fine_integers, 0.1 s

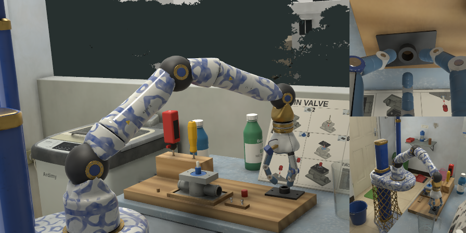R 612 -181 959, 1 2 -100, 32 95 2, 39, tips 0 -27 146, 24 13 147, -24 14 147. Base. Camera -616 -1197 1491, 62 76 -20, 76 -64 -7
61204,-18125,95857,5022,30890,305,3898,0,-2746,14642,2410,1342,14657,-2382,1358,14671,0,0,0

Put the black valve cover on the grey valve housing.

61066,-18216,94019,5027,30881,301,3875,0,-2755,14641,2417,1340,14652,-2364,1337,14672,19,0,0
